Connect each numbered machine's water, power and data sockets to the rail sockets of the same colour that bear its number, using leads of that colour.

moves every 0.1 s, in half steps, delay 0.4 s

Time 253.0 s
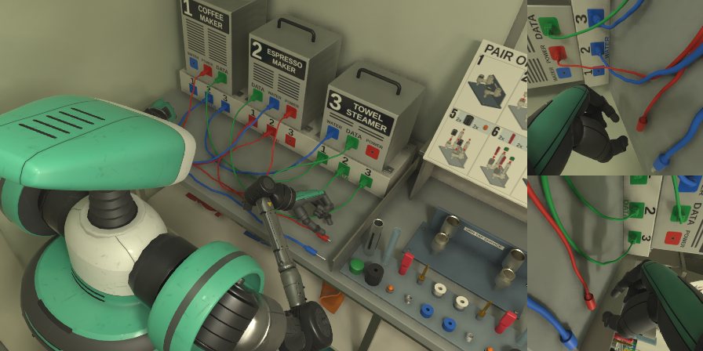C545 R547734434563564455557501582013t515527624i515567626m506543574r490541567l478540559e525720356 L423732534441564549436499423013t515473624i515433625m506457574r490460566l478461559e395731427

hold
hold
R496508497498504501500 L495506504500502500500
R494516496498506501500 L493514508
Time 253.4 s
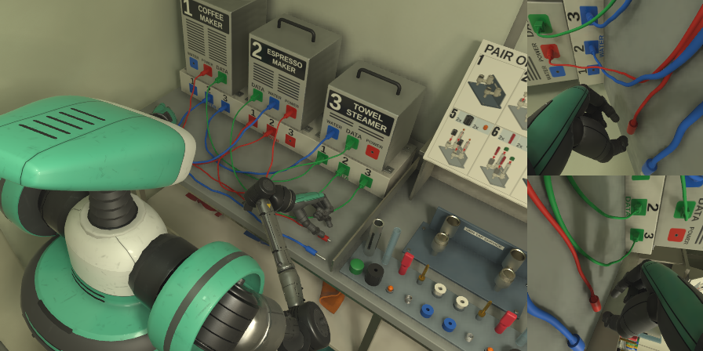C545 R547735434562564455559500581013t515527624i515567626m506543574r490541567l478540559e524720356 L423735534440564548437500422013t515473624i515433625m506457574r490460566l478461559e395731426

R494524496500506500500 L492522506500502500500
R497524499 L495524504
R500522500 L498522501500502500500
R500516500 L500518500
hold
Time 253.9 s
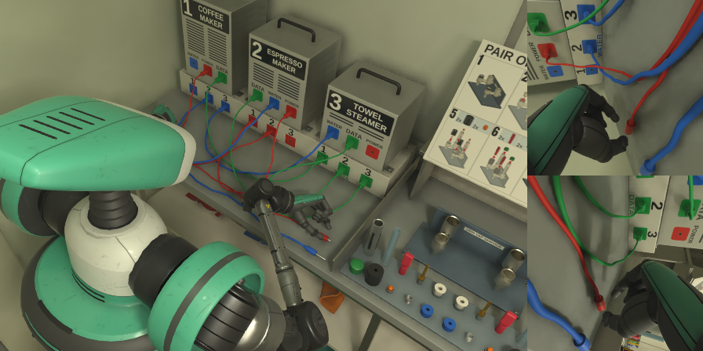C545 R547737433560564453561501579013t515527624i515567626m506543574r490541567l478540559e523720357 L422737535441564549436500423013t515473624i515433625m506457574r490460566l478461559e394731426

hold
R500502500
hold
Rt500502501i500496500 Lt500498500i500502500
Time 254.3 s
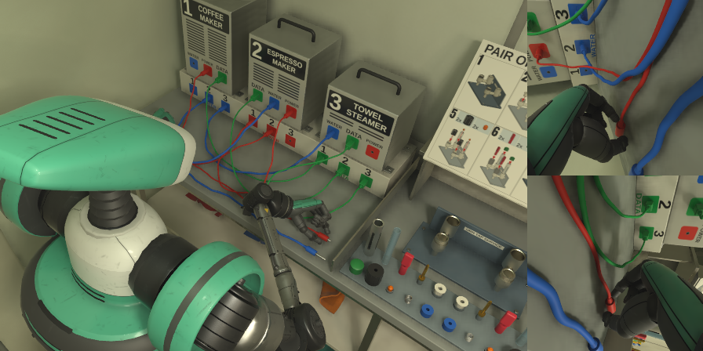C545 R547742433560564452562500579013t515527624i515567626m506543574r490541567l478540559e522721356 L422742536441564549436500423013t515473624i515433625m506457574r490460566l478461559e393732425

Rt501504500i501494500 Lt500496500i500504500
Rt501505500 Li500505500
Rt501506500i501492500 Lt500496500i500505500
Ri501492499 Lt500497500i501505500
Rt500505500i501491499 Lt500497500i501505500
Rt500501500i501493499 Lt500496500i501506500
Rt501508498i502490497m500500499r500500499 Lt500498499i500504498
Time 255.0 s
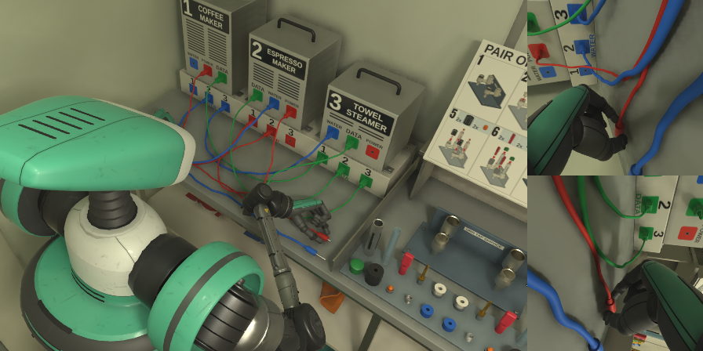C545 R546742433560564453562500579009t515530624i515564626m506543574r490541567l478540559e522721356 L422742536441564549436500424008t515470624i515436625m506457574r490460566l478461559e393732425

Rt502515495i503483494m500500497r500500497l501500498 Lt501491497i502510496m500500498r500500498l501500498
Rt502520492i504479491 Lt502484494i503516493m500500497r500500497
R499502498t502519493m500500497r500500497l501501497 Lt501490497i501509497m500500497r500500497l501500497
R499492498t502519493i504478491m500500497r500500497 L502490499t501489497i501511497m500500497r500500497
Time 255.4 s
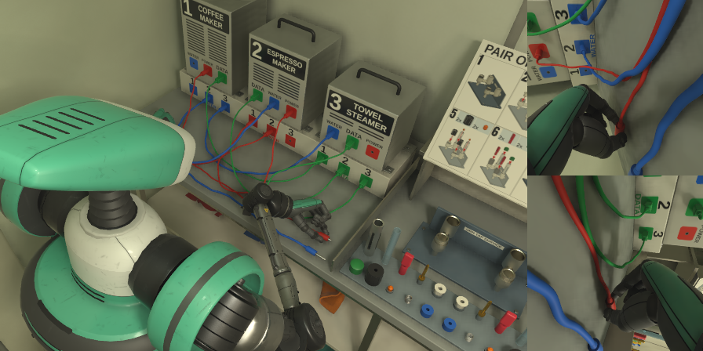C545 R546741434561564453562500579004t515533625i515560627m506543574r490541567l478540559e522721356 L422741536441564549436500424004t515467624i516440626m506457574r490460566l478461559e393732425

R497480499m500500497r500500497l501500498 L502478499t501493498i501507498m500500497r500500497l501500497
R500462500t502516495i502481493m500500497r500500497l500500498 L502460499m500500497r500500497
R498452501t501510497i500486496m500500497r500500497l500500498 L501452497m500500497r500500497l500500498
R498454501t501509498i500488497m500500497l500500498 L501454497t500493498m500500497r500499497l500500498
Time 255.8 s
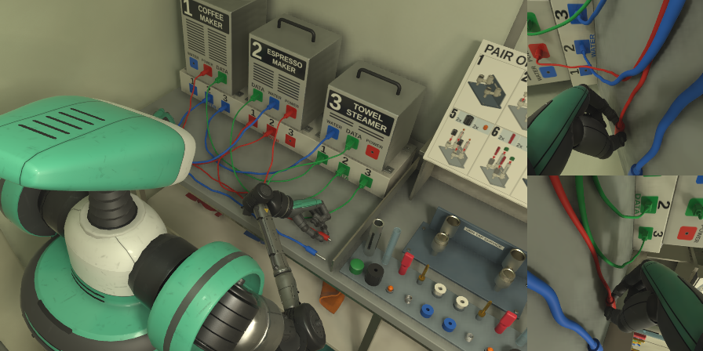C545 R547741433561564453562499579001t515535624i516559626m506543571r490541564l479540557e522721356 L422742536441564549436500424002t515466624i516442625m506456572r490460563l479461557e393732425

R498466501t502509497m500500497r500501497l500501498 L500466500
R500482500t502510497i502489496l500501498 L500482500m500500497r500499498l500499498
Rm500501498
Rr500501499
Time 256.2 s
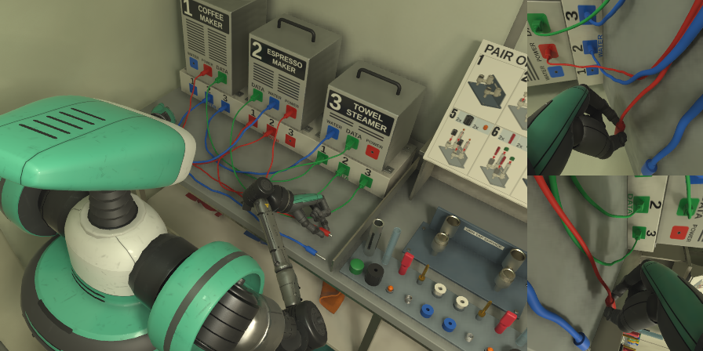C545 R546735433560564453562500579002t515535624i516559626m506544567r490541560l479540554e523720357 L422735535441564549435500424003t516467624i516441625m506456568r490460560l479461554e393731427

Lm500499498r499499499l500499499
R500498500
R496496495 L497496495
R485486483 L486484480
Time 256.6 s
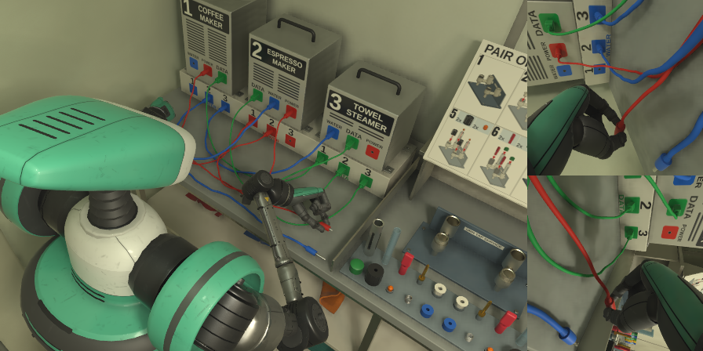C545 R546731434560564453562500579003t515533625i516558626m506544564r490541557l478541552e523720359 L422731535441564549436500424003t515467624i516441625m506456565r490459557l479460552e394731428

R472476465 L470474461
R455468446e457534474 L453470438
R446470437t501511497r499501499e417554466 L443472427t501491497i501508497r500499499l500499500
R450478442t501513496i502487496e414550468 L449480434t501489497i501510497
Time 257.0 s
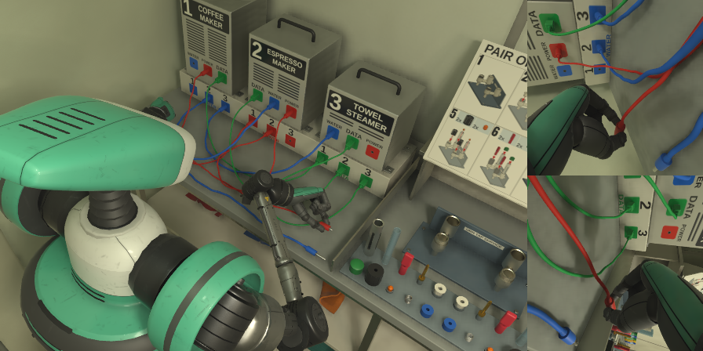C545 R546730433560564453562500579003t515534625i516558626m506545563r490542557l478541551e523719359 L422730535441564549436500424004t515467624i516441625m506455563r490458556l478459551e394731428

R467484458497500499500t501515495i502485495e442530476 L465488450500502500500t501487496i501512496
R488488484496494500500t502517494i503484494e475512490 L499494470499506503500t501486496i502514495
R502484504493488499500t502517494i503483494e501500502 L533494482497512504500i503515494
R512474516490480498500t501511497i502488496l500501499 L567490482498522505500t501492498i502509497r500499500
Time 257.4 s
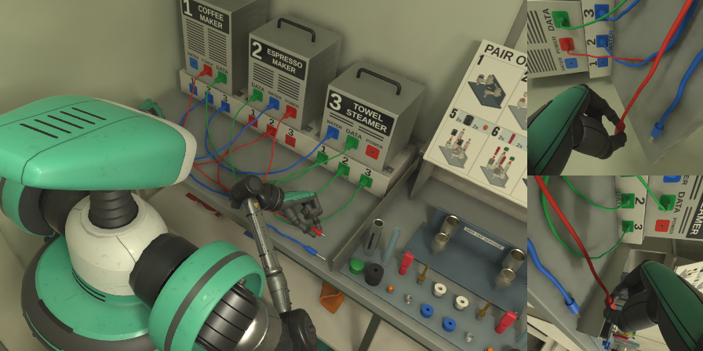C545 R538725424560565453562500579003t516534625i516558626m506545563r490542557l478541551e516726354 L414725524442564550435500424004t515467624i516441625m506455563r490458556l478459551e387732420

R517464523487472500500t501510497i501489496 L587486474499532507500t501493498i501507498
R519456526487466500500 L596486470497538508500
R519454526486464498500t501512496 L600486468497538508500
R521456525486464498500t501514496i502486496 L601486470497538508500t501491497i501509497
